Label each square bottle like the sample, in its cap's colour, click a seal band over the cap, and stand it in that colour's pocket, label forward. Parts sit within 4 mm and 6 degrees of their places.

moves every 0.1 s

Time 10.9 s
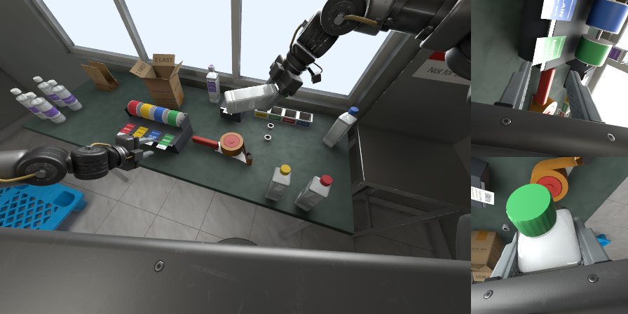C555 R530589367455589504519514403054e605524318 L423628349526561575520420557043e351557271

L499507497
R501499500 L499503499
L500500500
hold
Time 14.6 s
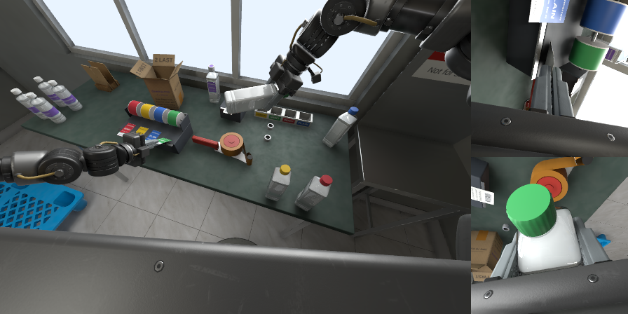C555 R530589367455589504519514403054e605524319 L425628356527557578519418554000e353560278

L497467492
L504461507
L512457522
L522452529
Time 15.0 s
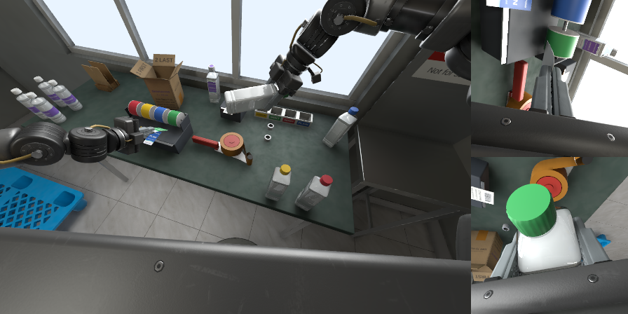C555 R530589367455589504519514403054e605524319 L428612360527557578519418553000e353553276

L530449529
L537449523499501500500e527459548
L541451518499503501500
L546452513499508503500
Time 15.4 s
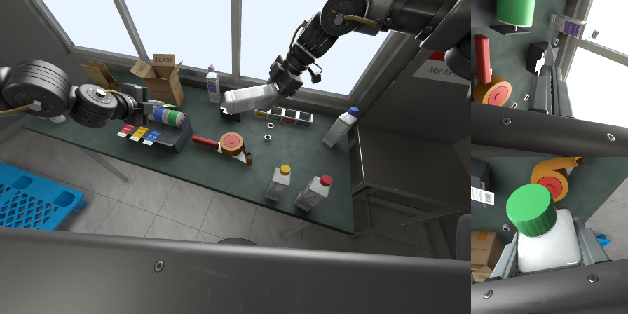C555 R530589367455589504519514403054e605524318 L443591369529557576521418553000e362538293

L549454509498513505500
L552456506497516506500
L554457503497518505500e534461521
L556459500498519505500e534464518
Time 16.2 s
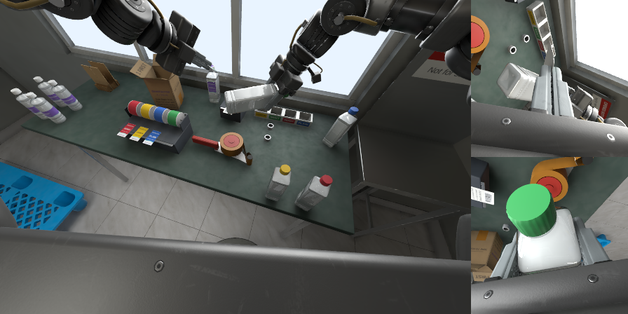C555 R530589367455589504519514403054e605524318 L490559369555567550557426536000e391510312

L563482484501526503500e536490517
L557495479502527501500e530500517
L547506478503526500500
L531514480502521499500
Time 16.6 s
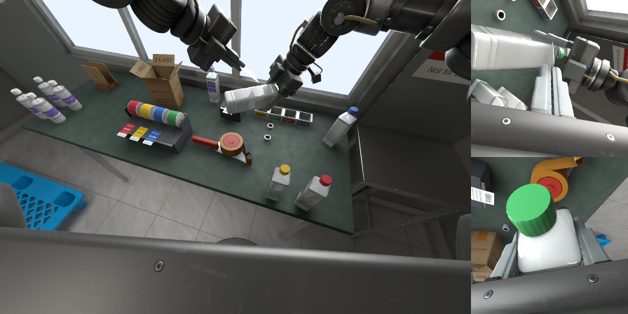C555 R530589367455589504519514403054e605524318 L512558361568567529567427510000e404509319

L517515485502515499500
L506509492501508499500
hold
hold
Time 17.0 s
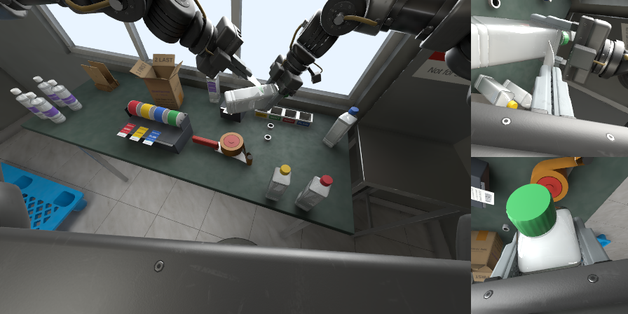C555 R530589367455589504519514403054e605524318 L515561358572566522568426502000e406512322

L504508504500499501500
L508516508500499503500
L508519508499499505500
L504516506499499506500
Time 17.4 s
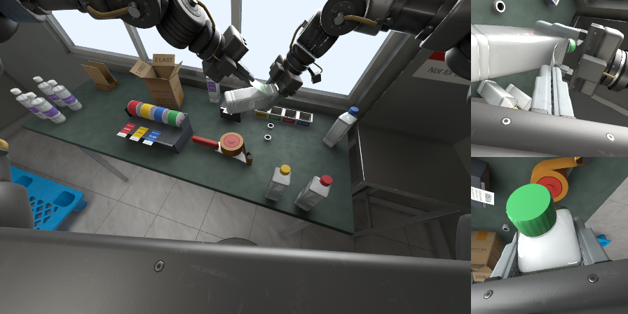C555 R530589367455589504519514403054e605524318 L517567361568570523571430504000e410514324

L500514503499498507500
L498511501499498507500
L498510500499499506500
L498511500499500504500
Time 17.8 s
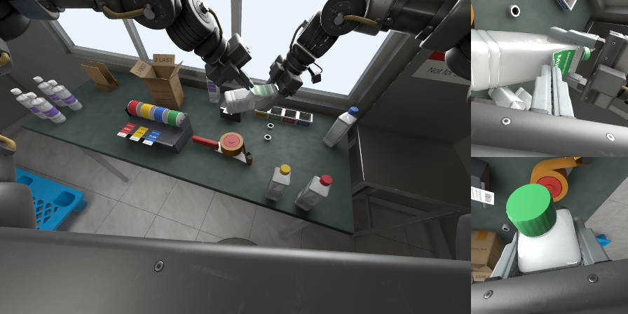C555 R530589367455589504519514403054e605524318 L517572362561576523577436506000e416512325

L499511501
L499510501500500501500
L499506500
hold
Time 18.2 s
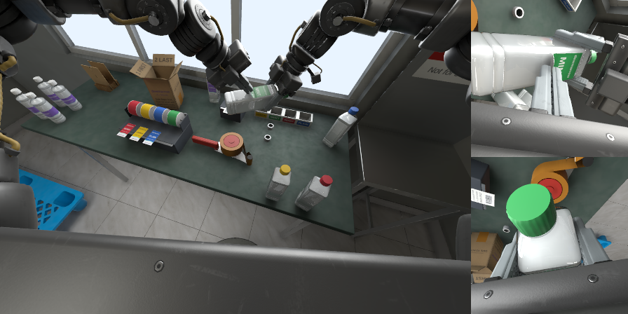C555 R530590367456590504518514403054e605524318 L517575363560576522577437506000e416514326

hold
hold
hold
L500500499500500500500
hold
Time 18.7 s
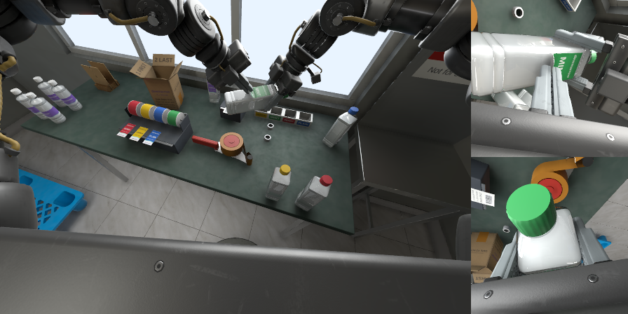C555 R530590367456590504518514403054e604524318 L517575363561576523577437506000e416514326

L500500499
hold
L500501500500500501512
hold
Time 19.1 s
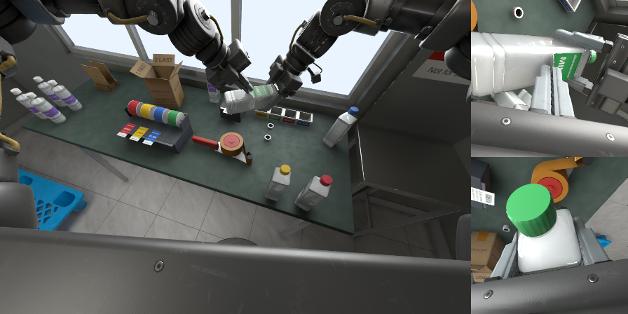C555 R530590367455589504518514403054e605524318 L517575363561576523577437506001e416514326

hold
L500501499500500500500
hold
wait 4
L496500498500500499500
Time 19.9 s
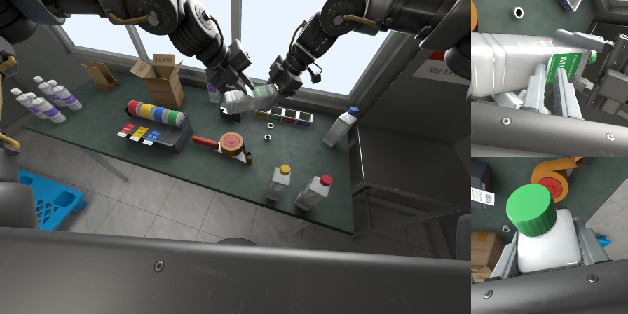C555 R530590367455589504519514403054e605524318 L517575363561576523577437506012e416514326

L491500497500500498500
L488500497500500497500
L489500497501501495500
L491499498501501493500
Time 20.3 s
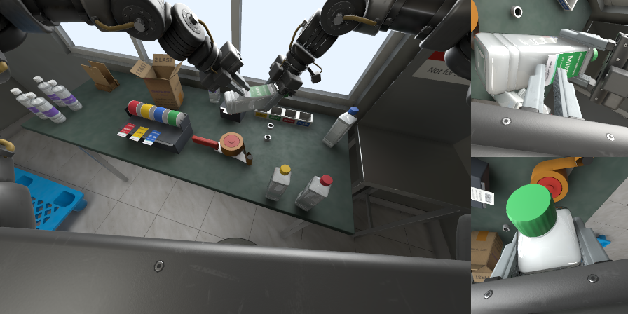C555 R530589367455589504519514403054e605524318 L513575362565572523573432505012e410516325

L492499498501501492500
L493499498502501492500
L493499498502501493500
L495498498501501495500
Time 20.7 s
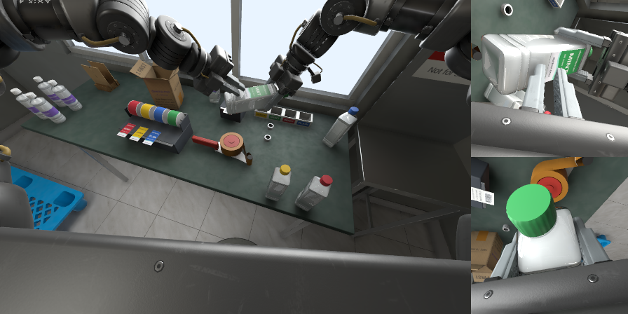C555 R530589367455589504519514403054e605524318 L510575361573564523566425502012e401523324

hold
L500499499
L501500499500500500488
hold
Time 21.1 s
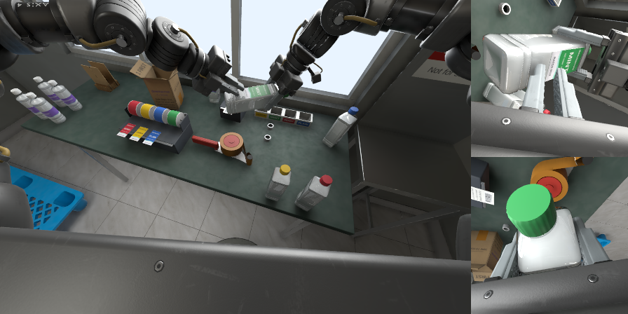C555 R530589367455589504519514403054e605524318 L509575361574564523565424502012e399524323

hold
hold
hold
hold
L511497501
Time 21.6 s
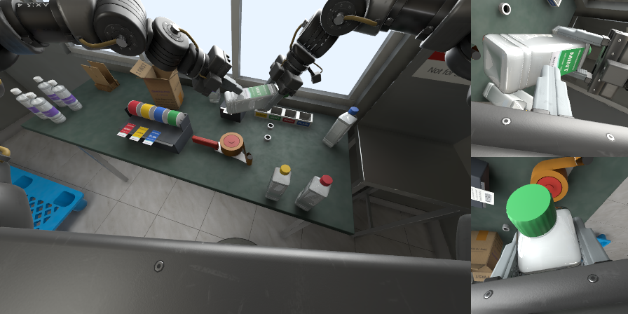C555 R530589367455589504519514403054e605524318 L509575361574564523565424502000e400524323

L523496503
L536496505
L542497506e540493513
L538498506
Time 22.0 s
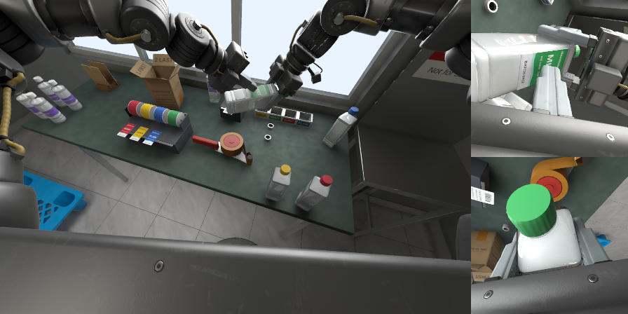C555 R530589367455589504519514403054e605524318 L522573363574564523565424502000e412522328

L526499504
L513504502
L503507501
L499506501
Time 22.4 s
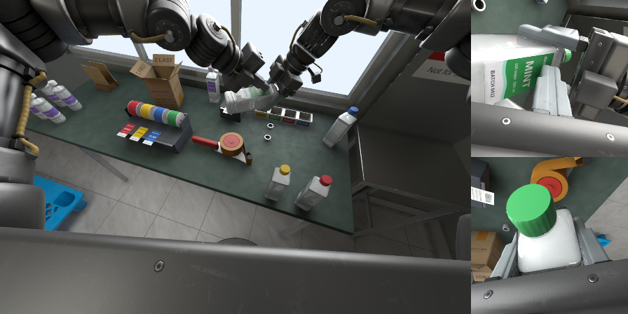C555 R530590367455589504518514403054e605524318 L530575365574564523565424502000e419523330

hold
L500498499
L498495498
L488495496
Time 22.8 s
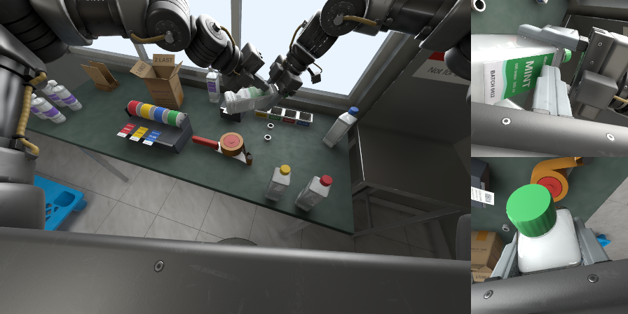C555 R530590367455589504519514403054e605524318 L530575364574564523565424502000e419523330

L478499495
L481504497
L492507500500501500500
hold
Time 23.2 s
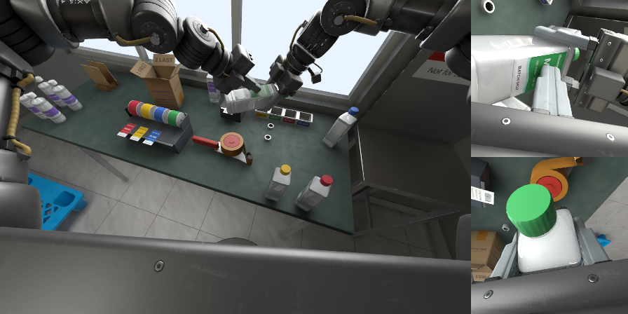C555 R530589367455589504519514403054e605524318 L523575364574563523565424502000e413524329

hold
L501498499
L498495497
L487495496
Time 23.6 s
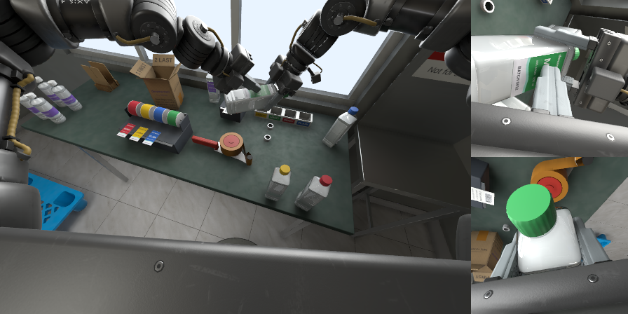C555 R530589367455589504519514403054e605524318 L523575363574564523565424501000e412523328

L478499495e480498492
L482504497
L493507499
hold
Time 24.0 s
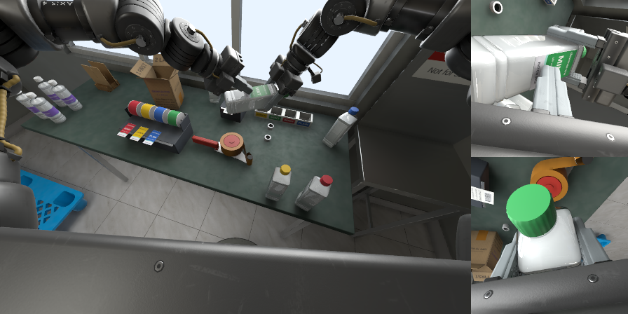C555 R530589367455589504519514403054e605524318 L517575362574564523565424501000e407524327

L501502500
L500497499
L499492498
L497484496
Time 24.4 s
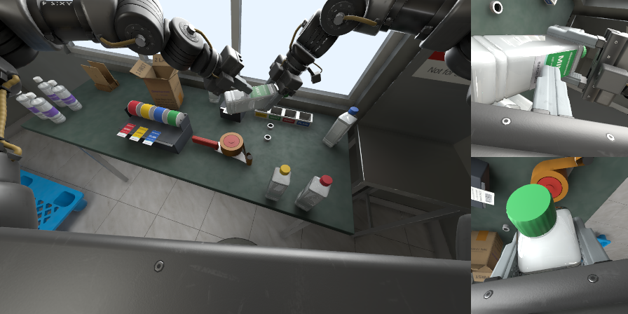C555 R530589367455589504519514403054e605524318 L517575362574564523565424501000e407523326

L495477495
L494476495
L494478495
L496486496
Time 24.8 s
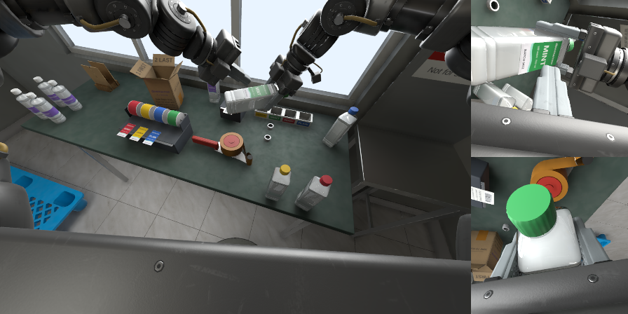C555 R530589367455589504519514403054e605524318 L515566361574564523565424501000e404518323

hold
hold
hold
R501494495505496501500 L492492499501500501540
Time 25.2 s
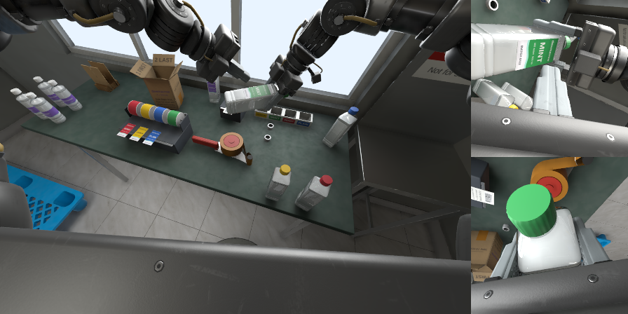C555 R530589367455589504519514403054e605524318 L514565360574564523565424501000e404517323

R501490491510491501500 L484487502503502502540
R502484487516485502500 L486494519510508506540e500491496
R502479487521480501500 L496510538517515511540e518495506
R504478490525477500500 L508531545520519513535e532503515
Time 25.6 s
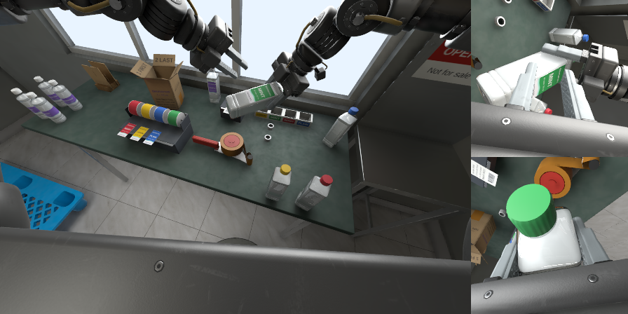C555 R531584363453587514537534413054e613521315 L510563368571567523570431484038e406515323

R506478495527477498500 L517548540520519513500
R506477499527477497500 L521557529518517512500
R504474502528477495500 L522561521517516511500
R504475505528478494500 L523562513515515510500
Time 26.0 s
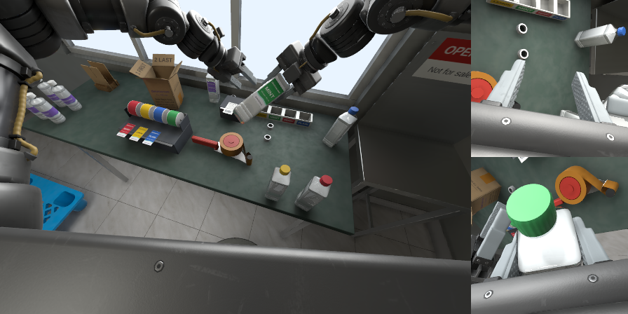C555 R533575362451581532564559450054e620516307 L517585381564573524572452450058e420522330

R505475510528479492500 L524562509514514509500
R507476515528479490500e508490489 L525563505513513509500e539528512
R506476518528480489500e506490491 L525564502512513509500e540530509
R506476521528481488500e505493493 L525564498512514509500e540532507
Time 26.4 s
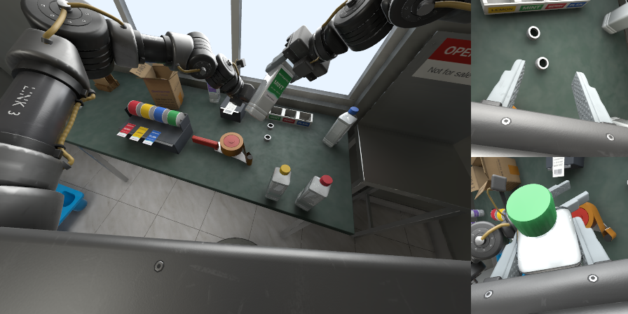C555 R535566368450572548581558498054e623513303 L527611384559577525565473429058e436534335

R507475523528482487500 L524563495512515509500e539533504
R507474526529483485500 L522560492512515509500
R508476527528484484500 L519552491511513508500
R507477527526486484500e503500499 L515540490508511507500e521529499
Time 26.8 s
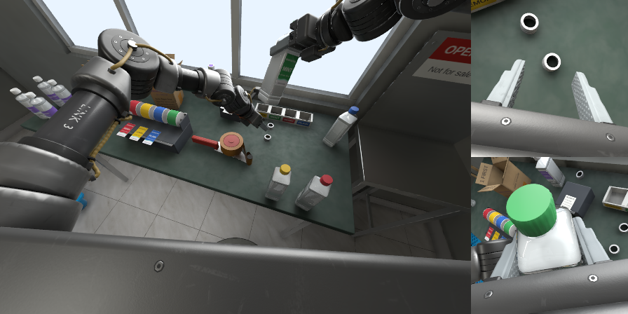C555 R538556379450560563587532538054e624511301 L536635382555580525551493414058e452547336

R506479525523488485500e498496500 L510529491506508505500
R504483519518492487500 L504514495
R502488513513495491500 L501504498502501501500
R501493506506497495500 L499499499
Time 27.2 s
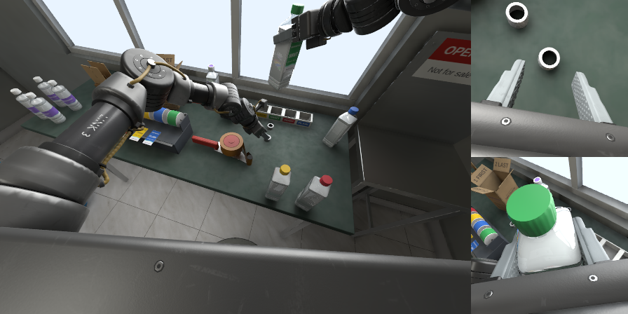C555 R540550387452551571584505553054e624510301 L539643380553581526544500410058e455553336

hold
hold
R499498499501500500500
R499498499
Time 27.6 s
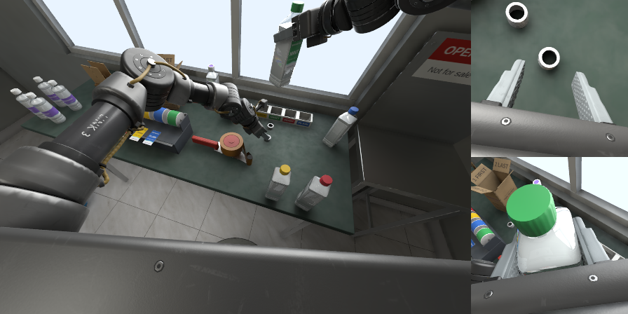C555 R540549388452550572583501555054e624510301 L539643380553581526544500410058e455553336

hold
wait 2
R500498498
hold
hold
